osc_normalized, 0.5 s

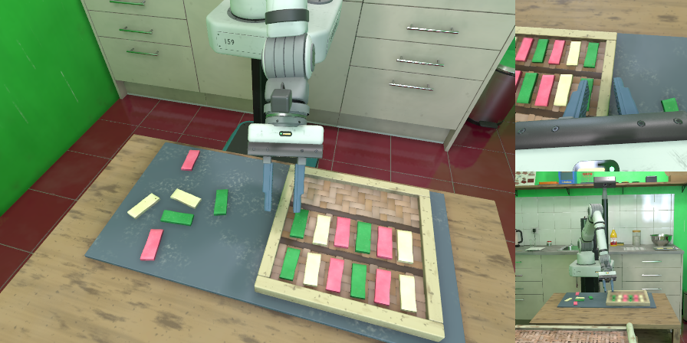R 662 243 846, 69 17 -71, 23 -97 -1, 33. Camera 955 308 1242, -64 -23 -73, -31 95 -2

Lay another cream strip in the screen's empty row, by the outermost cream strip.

[0.002, -0.343, 0.019, -0.001, -0.004, 0.540, 0.39]
